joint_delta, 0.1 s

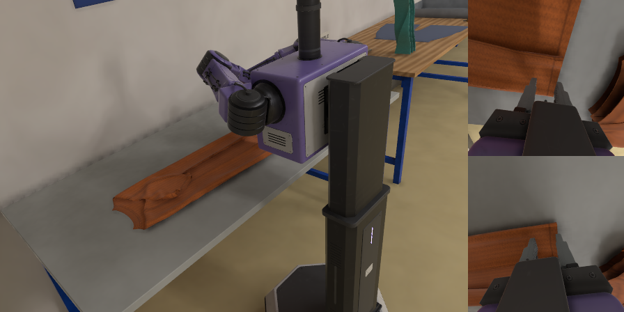R joints 88 30 70 79 -64 -82 71, 563 -155 834, 0 0 -100, 1 -100 0, 39. L joints 104 -20 55 81 -49 -63 107, 359 -157 835, 0 0 -100, 0 -100 0, 38. Torso joints 765. Base. Camera -564 836 1557, 67 -55 -50, -69 -71 -13

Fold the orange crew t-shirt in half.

R498499499498498502499500 L499499498501498503500503 B500500500
